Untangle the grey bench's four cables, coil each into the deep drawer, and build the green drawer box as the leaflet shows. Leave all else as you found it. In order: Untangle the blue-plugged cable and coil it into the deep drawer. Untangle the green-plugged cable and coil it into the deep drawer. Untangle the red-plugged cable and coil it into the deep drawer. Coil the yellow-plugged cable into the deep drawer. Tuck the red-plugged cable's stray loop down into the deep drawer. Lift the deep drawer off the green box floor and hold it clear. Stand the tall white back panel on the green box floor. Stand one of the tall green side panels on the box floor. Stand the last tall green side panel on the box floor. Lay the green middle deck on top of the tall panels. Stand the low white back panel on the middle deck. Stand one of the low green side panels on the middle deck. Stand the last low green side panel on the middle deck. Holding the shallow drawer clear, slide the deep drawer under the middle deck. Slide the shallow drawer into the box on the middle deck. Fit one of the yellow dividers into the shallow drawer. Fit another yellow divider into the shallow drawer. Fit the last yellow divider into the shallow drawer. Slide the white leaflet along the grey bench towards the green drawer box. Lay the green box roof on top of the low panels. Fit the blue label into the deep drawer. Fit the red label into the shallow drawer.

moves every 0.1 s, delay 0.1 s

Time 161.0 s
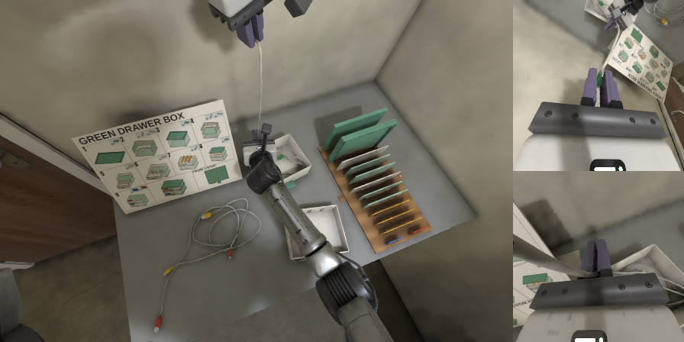C566 R500663353489532594599501512003e549646241 L497576348512599511427516434010e419529307 E517566

R515521476 L513520477497491502500
R521519472 L518517473497491502500
R519516476 L517515476496491502500
R515515481501500500500 L514514480496491502500
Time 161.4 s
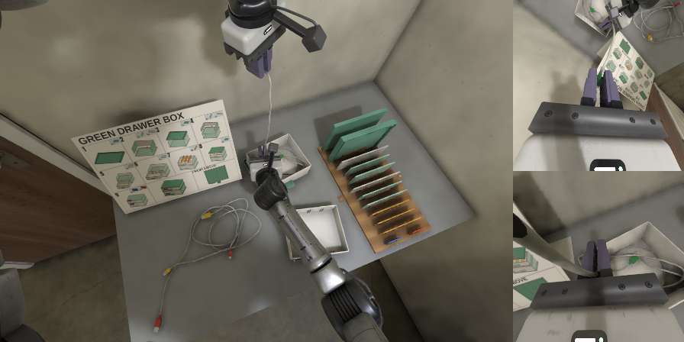C566 R506672344489532594599501512003e553651232 L502585339508599508436511424010e421530308 E517566

R512515485501500500522 L511514485496491502500
R507511491 L506510491
hold
L499499500500500500500
